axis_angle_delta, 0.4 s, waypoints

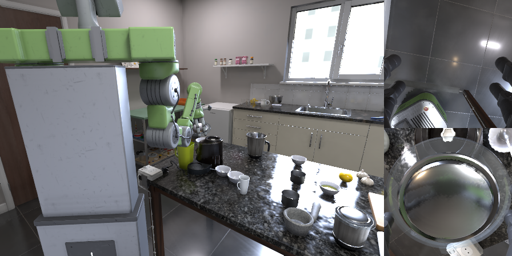R 544 -367 293, 32 -12 -94, -94 -18 -30, 126, tips 18 -78 144, 18 79 143, -18 79 143, -18 -79 144. L 492 525 276, 23 18 -96, 85 -51 11, 112, tips 18 64 147, 18 -64 147, -18 -64 147, -18 64 146. Base. Camera -643 -273 628, 96 -4 -27, -5 -100 -1

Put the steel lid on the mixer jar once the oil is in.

right position: -0.9 -1.1 0.3; rotation: 0.78 -0.63 -0.03 0.7; thumb: -0.1 3.1 0.7; index: 0.0 -4.1 0.8; middle: 0.0 -4.1 0.8; ring: 0.0 4.2 0.8
left position: -0.8 -1.0 1.2; rotation: 0.62 -0.79 -0.01 0.9; gripper: 11.2; thumb: 0.0 0.0 0.0; index: 0.0 0.0 -0.1; middle: 0.0 0.0 -0.1; ring: 0.0 0.0 -0.1
base: 6.3 6.4 -11.5
